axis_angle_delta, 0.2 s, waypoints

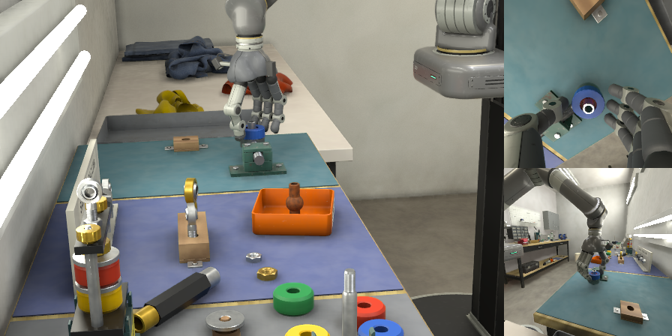R 602 132 930, 0 0 -100, -71 -71 1, 68, tips 0 -47 176, 30 44 178, 0 44 179, -30 43 178. Camera 839 1959 1399, -12 -95 -29, -99 14 -3

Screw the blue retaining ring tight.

position: 0.0 0.0 0.0; rotation: 0.01 0.00 1.00 49.8; gripper: 6.7; thumb: 0.0 0.1 0.0; index: 0.0 0.0 0.0; middle: 0.0 0.0 0.0; ring: 0.0 0.0 0.0
